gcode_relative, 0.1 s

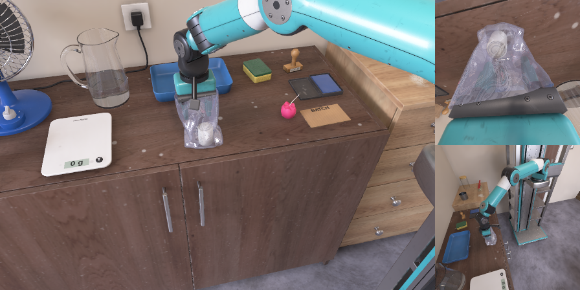R 533 -631 96, 0 0 -100, 100 1 0, 48. Camera 632 79 657, -15 -70 -69, -98 22 -1

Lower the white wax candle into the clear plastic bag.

G91 G1 X0.1 Y-0.1 Z5.9
